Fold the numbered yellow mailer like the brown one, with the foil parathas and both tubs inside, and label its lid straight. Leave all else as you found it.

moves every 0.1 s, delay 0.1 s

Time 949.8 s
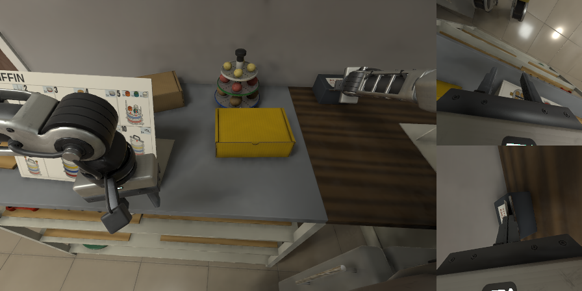C550 R622601408541553574498582443000e596539304 L465593288500600500402500482050e396522275 E490550

R485454491
R470463490
R456475489499499500500
R449485489
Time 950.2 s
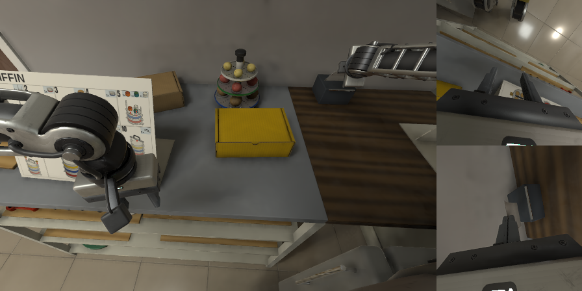C550 R612585404541554574498582442000e606527299 L465593289500600500402500482050e396522275 E490550

R447491489498499500500
R447495486
R449495481498499500500
R452497474
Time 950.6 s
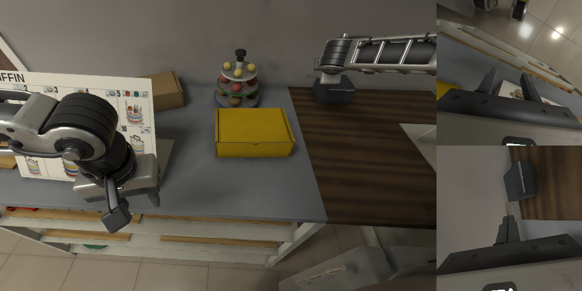C550 R590581398540555573499580440000e604524300 L465593289500600500402500482050e396522275 E490550

R456499468499499500500e495492503
R461501463498499500500e498493501
R463501460e497496502
R463503459498500500500
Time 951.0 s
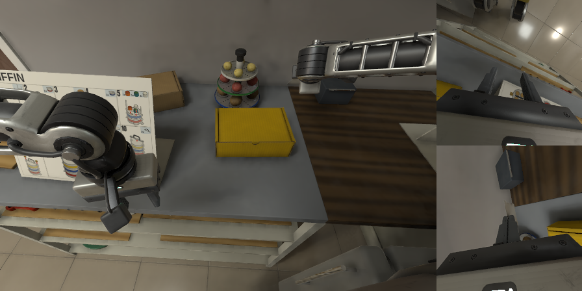C550 R571580383538557573500579439000e602522301 L465593289500600500402500482050e396522275 E490550

R461505461498499500500
R457506467498499500500
R453507474498499500500
R449509483498499500500e462503521
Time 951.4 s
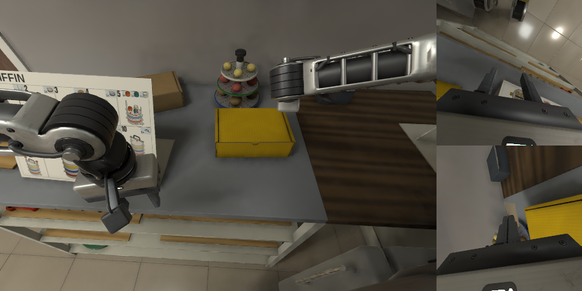C550 R553581368538558572501578437000e597522305 L465593289500600500402500482050e396522275 E490550

R448510490498499501500e457504520
R457508495498500501500
R470506497498500500500
R484502499499499500500
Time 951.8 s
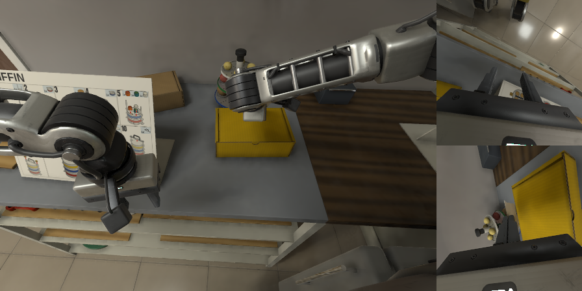C550 R533585363537560571501576435000e581524313 L465593289500600500402500482050e396522275 E490550

hold
hold
hold
hold
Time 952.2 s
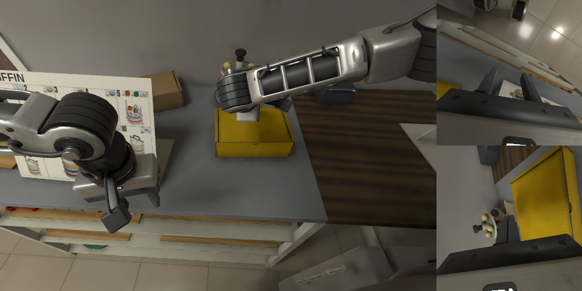C550 R531585363536561571501576435000e577525314 L465593289500600500402500482050e396522275 E490550

R500509501
R500517500500501500500
R500521494501501500500
R500521487502500500500
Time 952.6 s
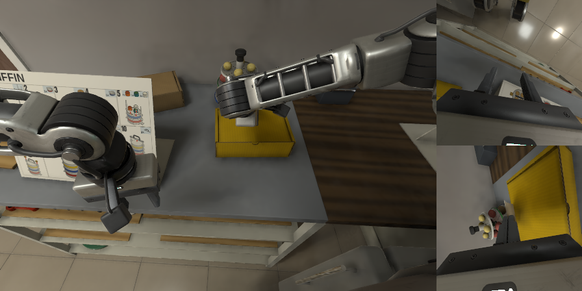C550 R531590363537561571501576435000e576527314 L465593289500600500402500482050e396522275 E490550

R500521484502500500500
R501522486502500500500
R500522489502500500500e495512500
R500519491502500500500e495511500
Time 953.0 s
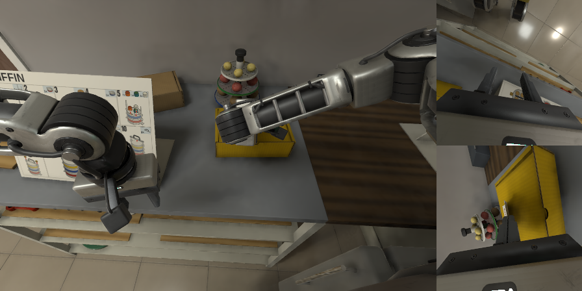C550 R531599357537558572501578437000e575533314 L465593289500600500402500482050e396522275 E490550

R500515494e495509500
R500510497500500500514e497506500
R500502499500500500500e500501500
R500497501500500500511e501499500
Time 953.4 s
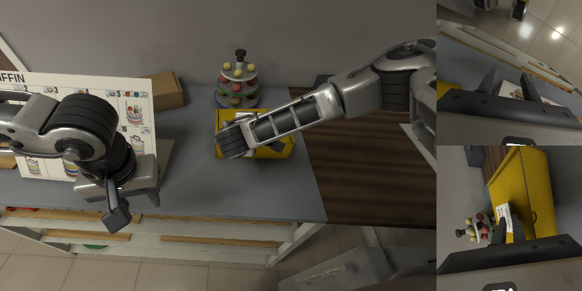C550 R531605355537557573501579438014e573537314 L465593289500600500402500482050e396522275 E490550

R500494504e502497500
R500496501499500500500e502496500
R500496493495500500500e503494500
R500497484491500500500e504492500
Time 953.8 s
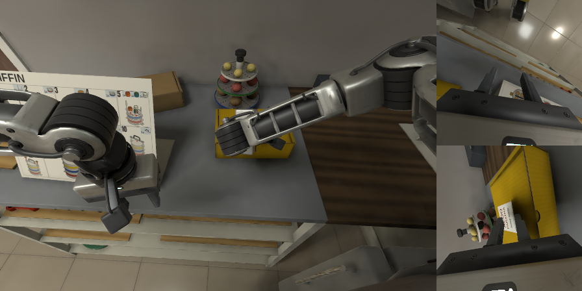C550 R531603355537558573501578438024e574536314 L465593289500600500402500482050e396522275 E490550

R501498479489500500500e507495499
R501498480488500500497e507494499
R500499489489497504500e513493497
R500498499491494508495e522492494
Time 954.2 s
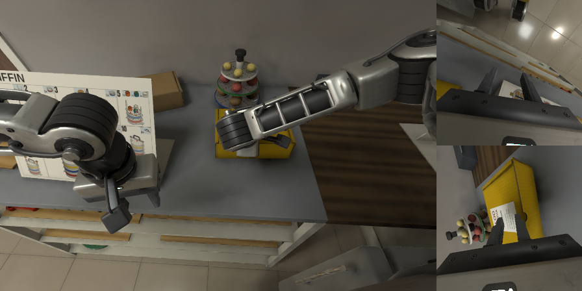C550 R531602347536569563501567425021e576533314 L465593289500600500402500482050e396522275 E490550

R500498503492493510500
R500497503492493511497
R500497503492493511500
R500498503492492510500
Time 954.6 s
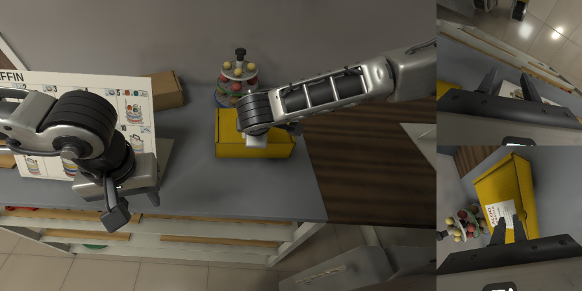C550 R531600348518581556500557418016e586530311 L465592289500600500402500482050e396522275 E490550

R500498503492492510500
R500498503493493510500
R500498502496496506500
R500499501498499502497
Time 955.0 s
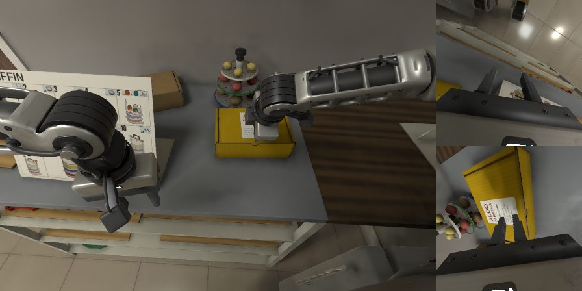C550 R531600349500588548501548412016e596528306 L465592289500600500402500482050e396522275 E490550

hold
R500500500
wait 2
R499512512497500500487
R499522523493500500500
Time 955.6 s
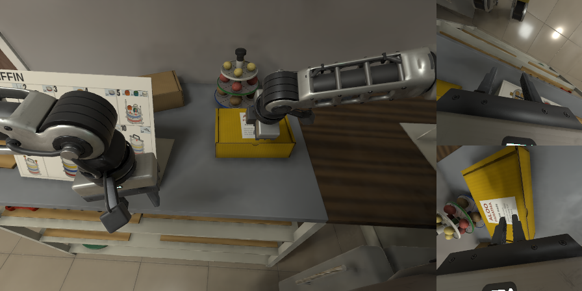C550 R531599349500588547501547412013e597528305 L465592289500600500402500482050e396522275 E490550

R500522517
R500515506
R500508500500500500500
hold
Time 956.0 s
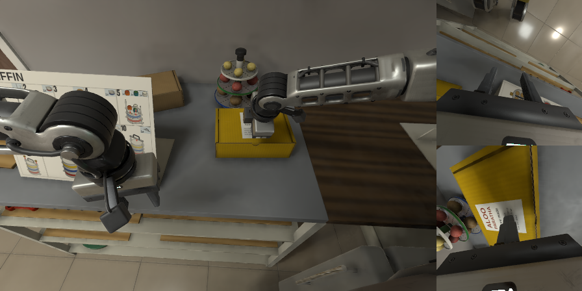C550 R531607356500591541501541409000e593531307 L465592289500600500402500482050e396522275 E490550

R500496501
R500489506499500500500
R500491520494500500500e491492505
R500500530490501500500e480497510
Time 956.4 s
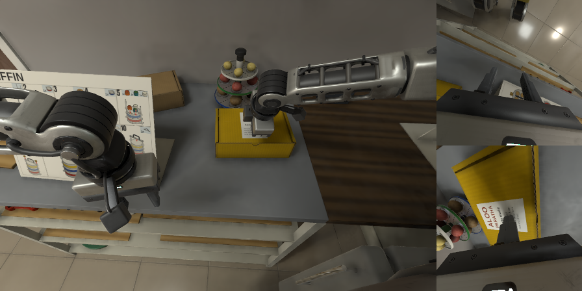C550 R531605357500591540501540409000e593531307 L465592289500600500402500482050e396522275 E490550

R499508522492500500500e483503508
R500512507e493506503
R501508500
R501503500
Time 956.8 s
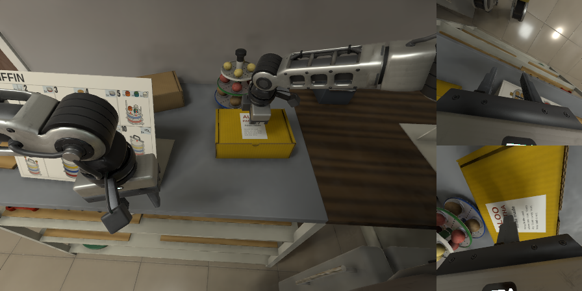C550 R530608365500595530501530405000e587531310 L465593289500600500402500482050e396522275 E490550

R501496502
R501489506
R501492520495501500500
R500500530490500500500
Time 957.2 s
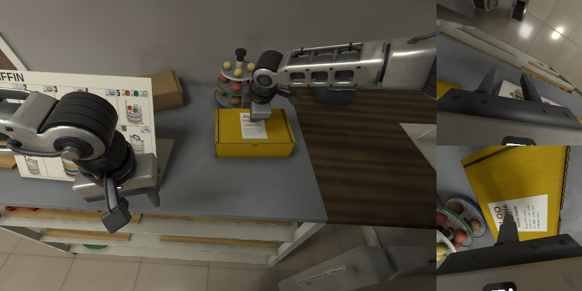C550 R531606366500595530501530405000e587530310 L465593289500600500402500482050e396522275 E490550

R499509522492500500500
R499511508
R501508500
R501503500
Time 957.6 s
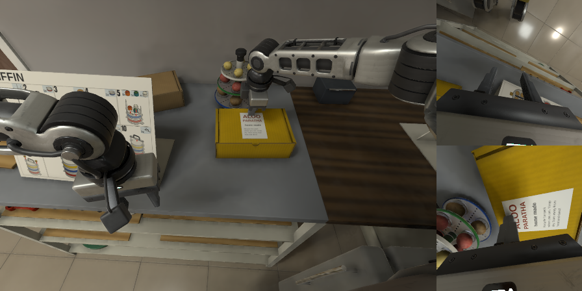C550 R530608375500598520501520402000e578533313 L465593289500600500402500482050e396522275 E490550

R501496502
R501489503
R501489503
hold
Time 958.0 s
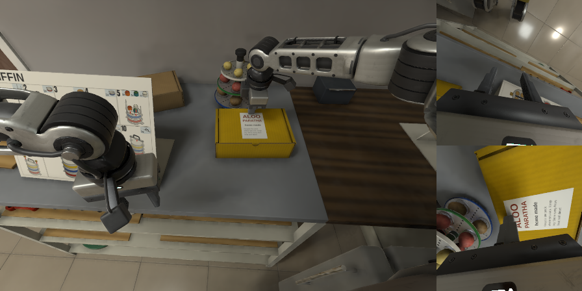C550 R530605375500598521501521402000e578533313 L465593289500600500402500482050e396522275 E490550

hold
hold
hold
R490490498
R478481495500500500520e490489503
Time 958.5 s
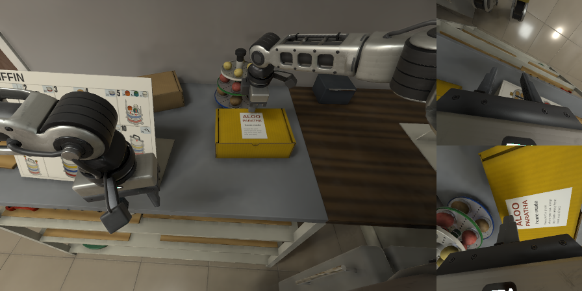C550 R531604376500598521501521402000e578532313 L465593289500600500402500482050e396522275 E490550

R464482490501500500500e482487505
R456489485501500500530
R452494482
R452498482501500500525
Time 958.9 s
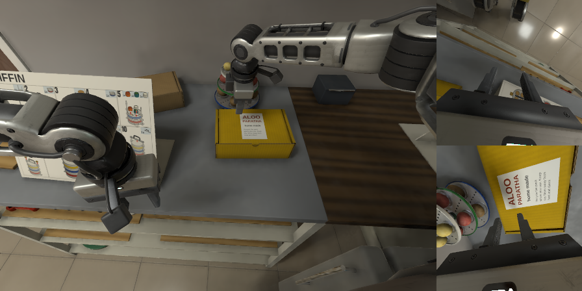C550 R517598372500598522501522402045e571529315 L465593289500600500402500482050e396522275 E490550

R453507482
R458517483500500500519e468509501
R472532488e475515499
R487543493501500500500e483521498
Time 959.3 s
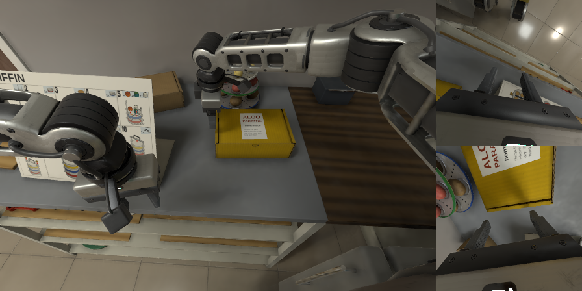C550 R497601364500597523500523403090e558530317 L465593289500600500402500482050e396522275 E490550

R497540496
R501529498
R501515499
R500505500
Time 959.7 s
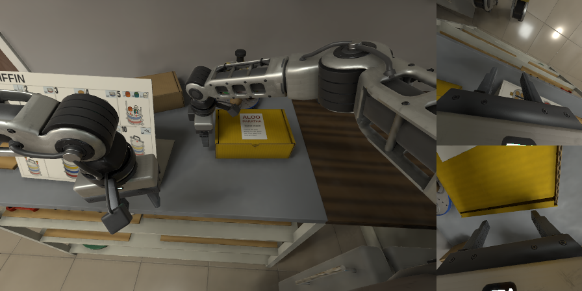C550 R493617362500597524500524403089e553539315 L465593289500600500402500482050e396522275 E490550

hold
hold
R510500499
R521500499
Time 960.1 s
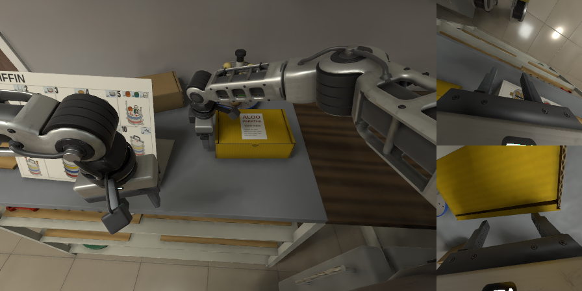C550 R494618361500597524501524403089e552540315 L465593289500600500402500482050e396522275 E490550

R529499502
R533499505
R543500508e534493498
R551500509e538493496
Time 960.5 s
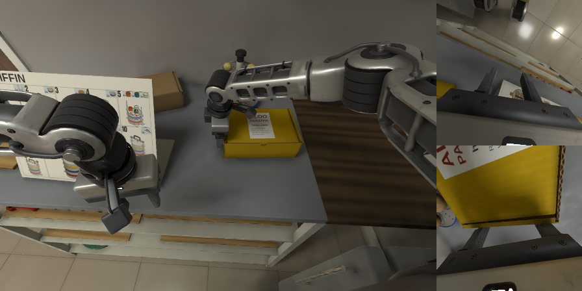C550 R507618363500597524501524403090e563539316 L465593289500600500402500482050e396522275 E490550

R554500509e539495493
R554500509e537496491
R554500509e536496489
R553500509e533496488
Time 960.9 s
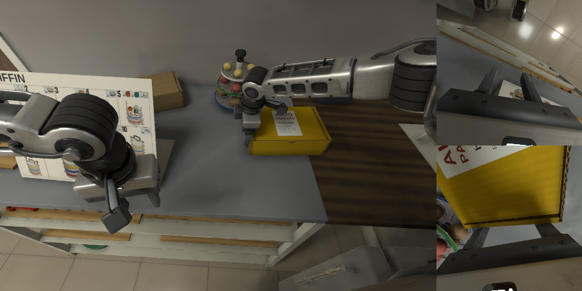C550 R529618366500597524501524403089e579536313 L465593289500600500402500482050e396522275 E490550

R553500509
R553500508
R554501509
R554501509
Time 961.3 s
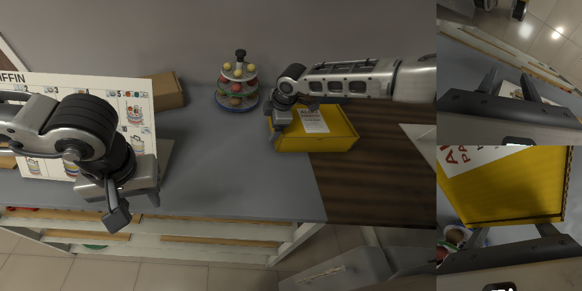C550 R551618370500597524501524403090e593535307 L465593289500600500402500482050e396522275 E490550

R553500509e519498488
R553500508e517498488
R553500509e515501488
R551501508501500500500e512501491
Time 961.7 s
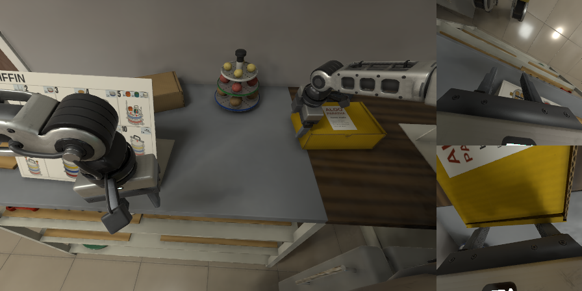C550 R574618374500597524501524403090e602535302 L465593289500600500402500482050e396522275 E490550

R542501507e508503494
R531500505e505503496
R516500503
hold
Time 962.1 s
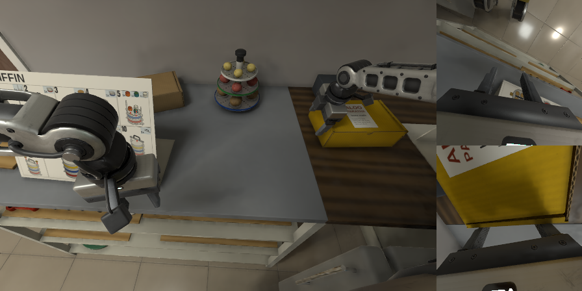C550 R590618376499597524501524403089e606536299 L465593289500600500402500482050e396522275 E490550

hold
hold
R494479499500504499497
R489458497501508499493
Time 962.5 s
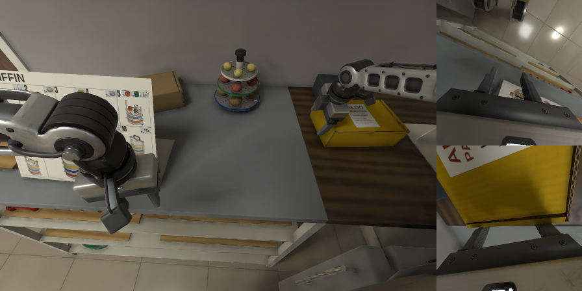C550 R590617376500597524500524403089e606536298 L465593289500600500402500482050e396522275 E490550

R489449495502510499500
R493453493501510499496
R498457493501510498500e507481493
R504461492501510498496e507481492
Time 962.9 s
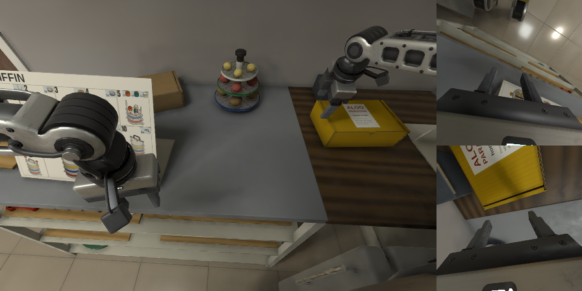C550 R586596374506596526487527405078e610528295 L465593289500600500402500482050e396522275 E490550

R511463489501512498500e510486488
R517464485501515498495e513491484
R523463482502515498500e515492481
R527464480502515498496e516491477
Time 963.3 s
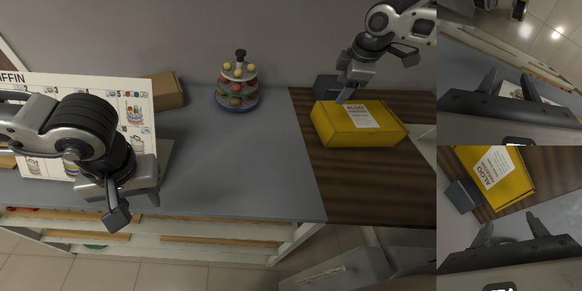C550 R592580368514595527469530410069e614522290 L465593289500600500402500482050e396522275 E490550

R531465478502515498500
R534466476502515498495
R536468475502516498500
R537471475501516498496
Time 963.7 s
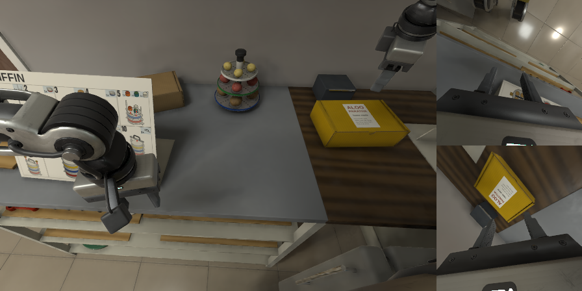C550 R606564359523594526450534420060e622519280 L465593289500600500402500482050e396522275 E490550

R538474477501515498500
R539478479502515497495
R538483481502515497500
R537487483502515497497
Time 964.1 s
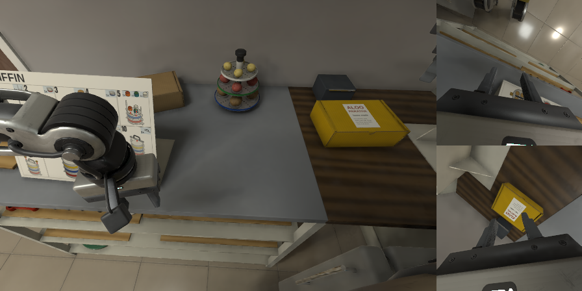C550 R623554349531592522434538435051e626521271 L465593289500600500402500482050e396522275 E490550

R536491487502516498500
R535495490502516498500
R535497492502516497500
R535498491502516497495
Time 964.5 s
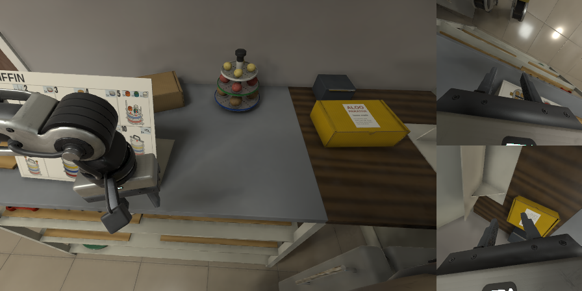C550 R638550343539591517422542453048e628522266 L465593289500600500402500482050e396522275 E490550

R535499490502516497500
R535499490502517497500
R535498490502516498500
R535498490502516498496
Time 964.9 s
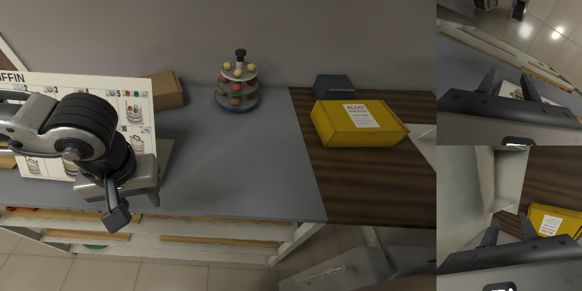C550 R654549339546589509415546475043e628523265 L465593289500600500402500482050e396522275 E490550

R534499489502516497500
R532500489502516497500
R531504490502513498500
R528510493502509498500
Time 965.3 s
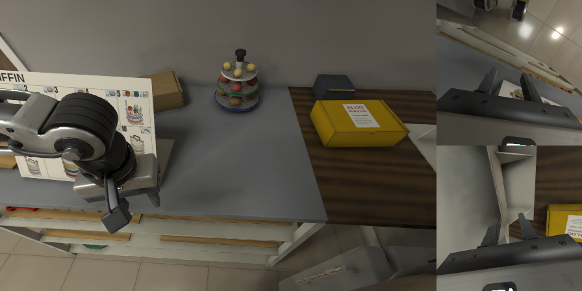C550 R668549334549587500413549497039e628523266 L465593289500600500402500482050e396522275 E490550

R522517496501505499500
R515520498
R508514499
hold
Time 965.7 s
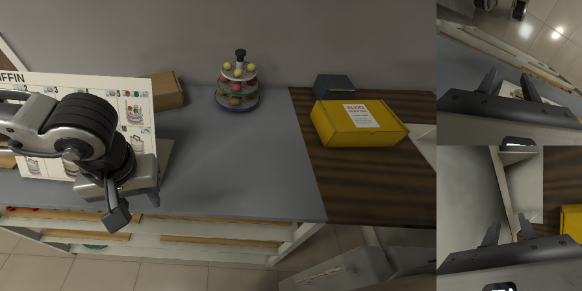C550 R677556333550586498414550503039e628523266 L465593289500600500402500482050e396522275 E490550

hold
hold
hold
hold
Re499496500
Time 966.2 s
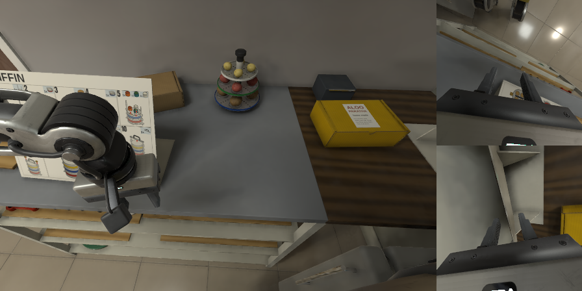C550 R677557333550586498414550503039e628524266 L465593289500600500402500482050e396522275 E490550

R500500501
hold
Re499498500
Re499496499
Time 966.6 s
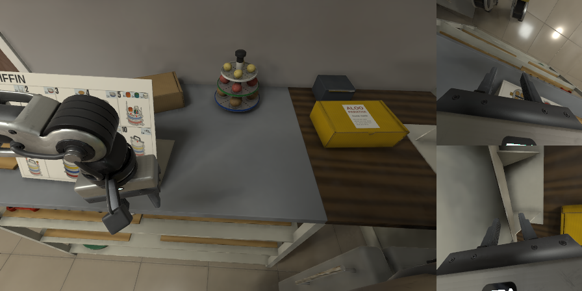C550 R677557333550586498414550503039e628523266 L465594289500600500402500482050e396522275 E490550

Re499495499
R499500500e499494499
Re499492499
hold
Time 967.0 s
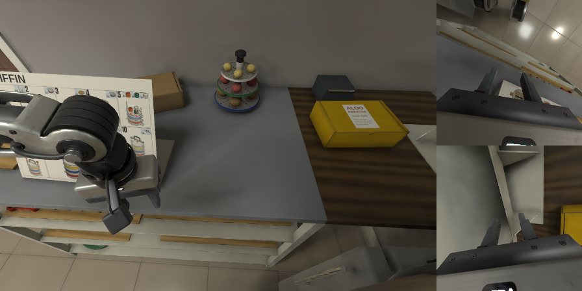C550 R677557333550586498414550503039e628521266 L465594289500600500402500482050e396522275 E490550

hold
hold
hold
R513517499500500499496
R526534498500500499490
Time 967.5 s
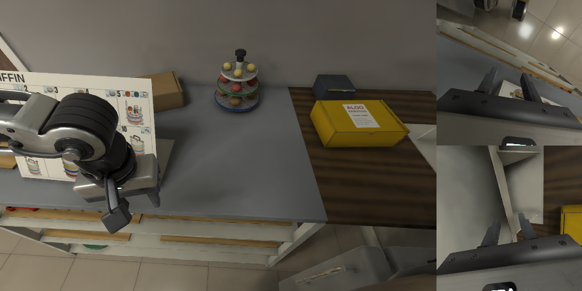C550 R677557333550586498414550503039e628520266 L465593289500600500402500482050e396522275 E490550

R529540498e499509509
R523535499500500500494e497509510
R516527499e497507509
R510516500e498505506
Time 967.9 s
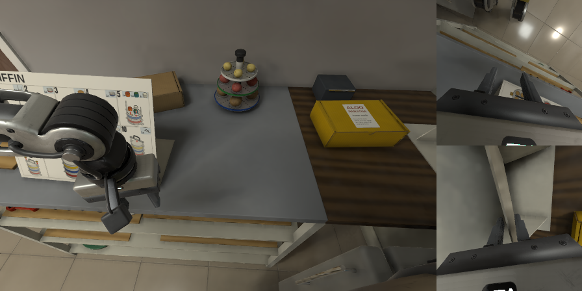C550 R688572332551586497414551503023e627522269 L465593289500600500402500482050e396522275 E490550

R504507500
hold
hold
R500500500500500500476
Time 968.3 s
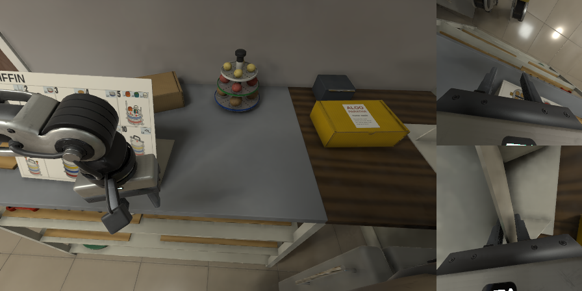C550 R690576332551586498414551503023e626524271 L465593289500600500402500482050e396522275 E490550

hold
hold
hold
hold
